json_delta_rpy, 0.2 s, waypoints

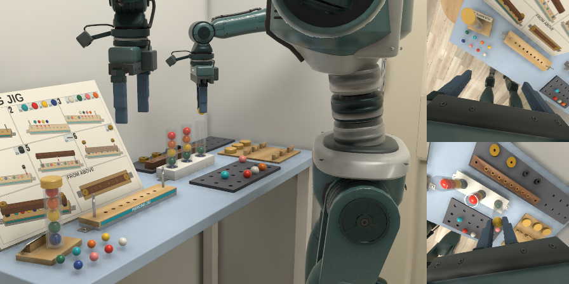R 386 -415 168, -1 1 -100, 39 -92 -1, 20. L 399 122 250, 0 0 -100, 0 -100 0, 110. Base. Camera 48 1101 431, 19 -95 -23, -98 -20 0

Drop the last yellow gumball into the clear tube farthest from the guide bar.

{"right": {"position": {"x": 3.1, "y": -0.3, "z": -9.0}, "rotation": {"roll": -0.2, "pitch": -0.2, "yaw": -0.1}, "grip": 0.16}, "left": {"position": {"x": -0.4, "y": 0.1, "z": 0.3}}, "base": {"forward": -0.2, "left": -0.1, "turn_left": 0.0}}
